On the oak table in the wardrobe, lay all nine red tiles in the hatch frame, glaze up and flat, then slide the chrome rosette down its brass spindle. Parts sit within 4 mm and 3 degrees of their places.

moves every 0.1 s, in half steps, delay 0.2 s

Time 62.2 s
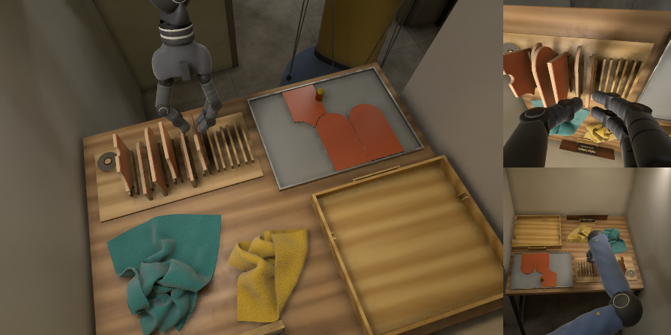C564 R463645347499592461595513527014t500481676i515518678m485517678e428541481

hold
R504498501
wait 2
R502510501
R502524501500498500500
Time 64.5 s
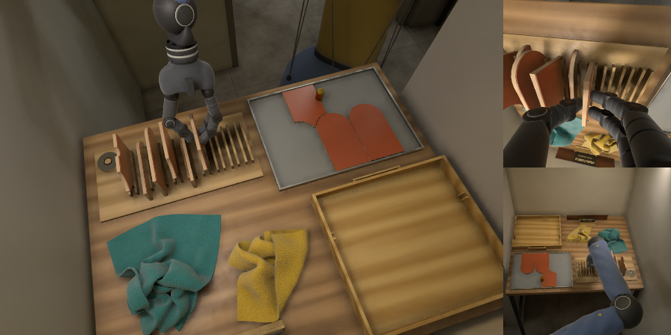C564 R463656347499592460595513528008t500483677i515514679m485512679e427547479

Rt500519491i500486494m500489494
Rt500519491i500485493m500487494
Rt500518492m500486494
Ri500485494
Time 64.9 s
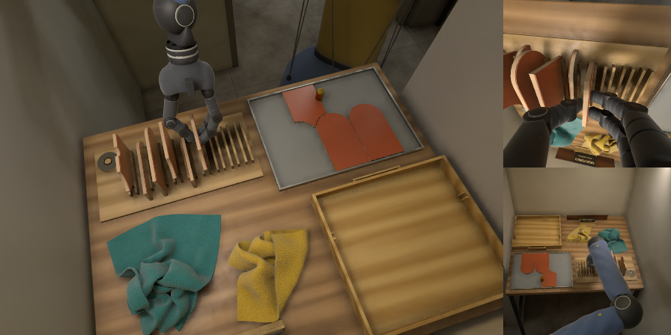C564 R463657347499592461595513528004t500486676i515513678m485512677e427547479

hold
R503486499e503494499
R503466499e505482503
R509444504e505474508
R520424510500500500500e506468513
R543432518501500496500e505472510
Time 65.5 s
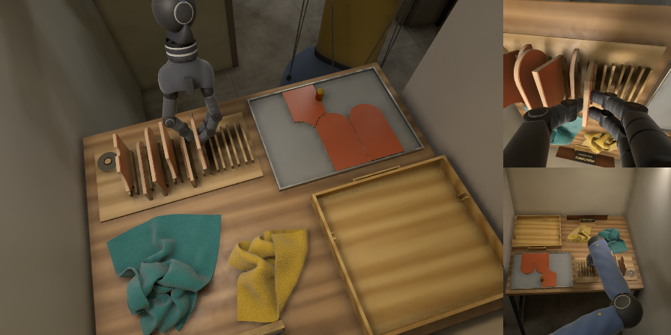C564 R463654346499592460595513528004t500486676i515513678m485512677e427545480

R573460531503500492500e503486507
R594486540505500489500e500498500
R601496542504500486500e499506497
R601498542504500486500e499506497
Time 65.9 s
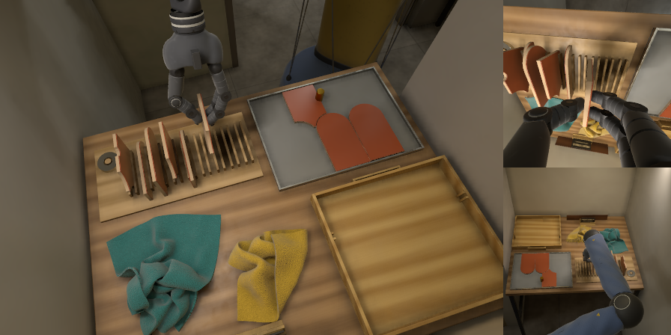C564 R472642351502592461595510528004t500486676i515513678m485512678e428539483

R603500543503500488500e500510493
R603500543503498488500e501512491
R603500543506498487500e503510488
R600502544506500487500e502514487
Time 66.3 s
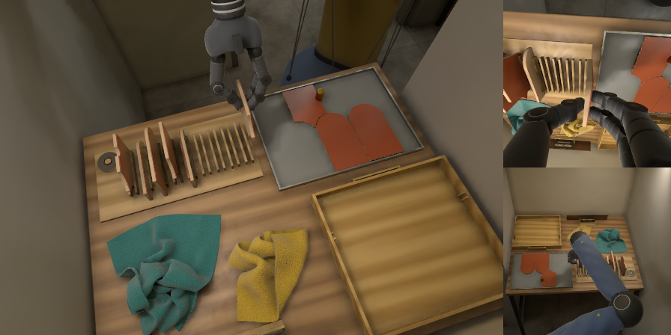C564 R494642360510592463596501528004t500486676i515513678m485512678e429539482

R601500542504500486500e503516485
R601502542504498486500e504516483
R601498542504498486500e505516482
R600500544504500486500e510516478
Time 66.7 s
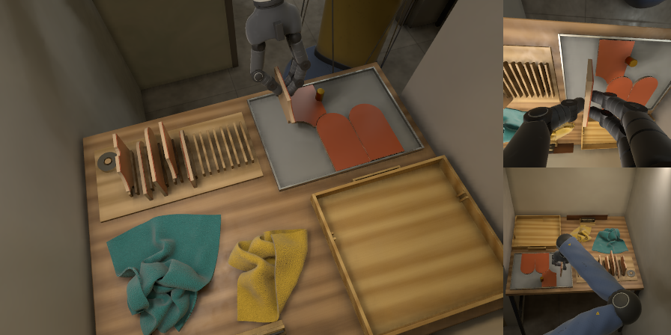C564 R516643370518592466596491528004t500486676i515513678m485512678e430540479

R603502543504500486500e511516476
R603502543504498486500e512518474
R600500544504498486500e513520473
R599500543504500486500e515520469
